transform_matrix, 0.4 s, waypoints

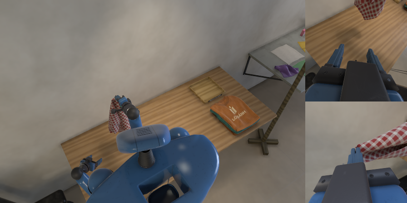R 607 -111 1462, 96 2 -29, -28 -6 -96, 2. L 466 177 1138, 49 -62 -61, -78 -63 1, 67. Base. Camera -476 238 2741, 56 -32 -77, -52 -85 -3
right matrix: 0.040 -0.285 0.958 0.607 -0.998 -0.060 0.024 -0.111 0.050 -0.957 -0.286 1.462; gripper: 0.002
left matrix: 0.393 -0.778 0.491 0.466 -0.473 -0.629 -0.617 0.177 0.789 0.010 -0.615 1.138; gripper: 0.067
base: 0.000 0.000 0.000

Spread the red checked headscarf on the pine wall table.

right matrix: 0.009 -0.219 0.976 0.600 -1.000 -0.008 0.007 -0.115 0.006 -0.976 -0.219 1.489; gripper: 0.004
left matrix: 0.340 -0.812 0.475 0.456 -0.468 -0.584 -0.663 0.172 0.816 0.004 -0.578 1.138; gripper: 0.070
